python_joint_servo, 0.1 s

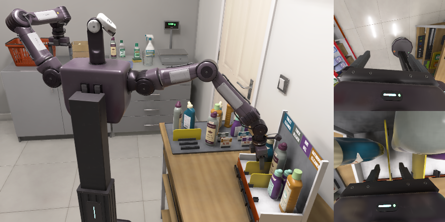R joints 11 112 -111 67 13 32 -3, -4 -817 128, 1 -21 -98, -100 -8 0, 55. L joints -6 145 18 100 -84 55 115, 414 356 478, 0 0 -100, 0 -100 0, 110. Torso joints 923. Base. Camera -1140 -447 959, 89 8 -45, 11 -99 3
right.servo_j([0.193, 1.949, -1.935, 1.169, 0.220, 0.554, -0.058])
right.gripper.move(0.055)
left.servo_j([-0.101, 2.530, 0.312, 1.742, -1.466, 0.957, 2.009])
left.gripper.move(0.110)
torso.move(0.923)
base.move(0.000, 0.000, 0.000)

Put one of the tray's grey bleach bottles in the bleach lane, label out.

right.servo_j([0.161, 2.020, -1.896, 1.218, 0.210, 0.579, -0.069])
